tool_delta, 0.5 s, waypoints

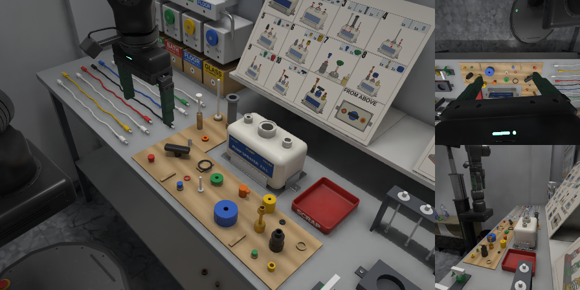R -131 397 590, 0 100 0, -73 0 69, 110. Base. Camera 1510, 1 65 76, 100 -1 0

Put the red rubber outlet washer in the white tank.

R501493502499500500500 B494430500
